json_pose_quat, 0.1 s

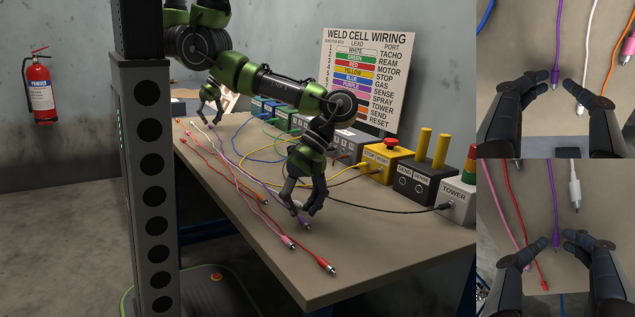R 162 -397 38, 0 0 -100, 100 -1 0, 22, tips 0 -20 146, 12 19 147, -12 19 147. L 216 382 36, -1 0 -100, -100 10 1, 21, tips 0 20 146, 12 -19 147, -12 -19 147. Base. Camera -262 -988 436, 38 85 -37, 92 -40 2
{"right": {"position": [0.162, -0.397, 0.038], "rotation": [0.001, 0.712, 0.702, 0.000], "gripper": 0.022, "thumb": [0.000, -0.020, 0.146], "index": [0.012, 0.019, 0.147], "middle": [-0.012, 0.019, 0.147]}, "left": {"position": [0.216, 0.382, 0.036], "rotation": [0.003, 0.672, -0.740, -0.001], "gripper": 0.021, "thumb": [0.000, 0.020, 0.146], "index": [0.012, -0.019, 0.147], "middle": [-0.012, -0.019, 0.147]}, "base": [0.000, 0.000, 0.000]}

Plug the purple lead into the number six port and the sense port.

{"right": {"position": [0.161, -0.404, 0.024], "rotation": [0.000, 0.736, 0.677, 0.000], "thumb": [0.000, -0.021, 0.146], "middle": [-0.012, 0.018, 0.147]}, "left": {"position": [0.216, 0.380, 0.020], "index": [0.012, -0.018, 0.147]}}
